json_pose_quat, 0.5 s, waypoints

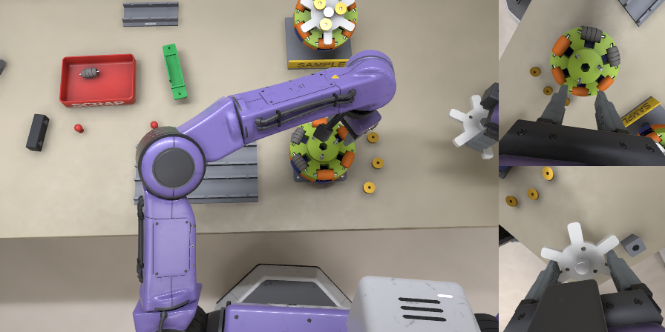R 483 -310 167, 0 1 -100, 91 -42 0, 82. L 479 -43 128, 0 0 -100, 82 58 0, 47. Base. Camera 142 132 963, 29 1 -96, 5 -100 0
{"right": {"position": [0.483, -0.310, 0.167], "rotation": [0.002, -0.841, -0.540, -0.002], "gripper": 0.082}, "left": {"position": [0.479, -0.043, 0.128], "rotation": [0.002, 0.460, 0.888, 0.000], "gripper": 0.047}, "base": [0.000, 0.000, 0.000]}

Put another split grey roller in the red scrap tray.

{"right": {"position": [0.483, -0.309, 0.167], "rotation": [0.001, -0.844, -0.537, -0.002], "gripper": 0.075}, "left": {"position": [0.424, 0.035, 0.109], "rotation": [-0.004, 0.460, 0.888, -0.002]}}
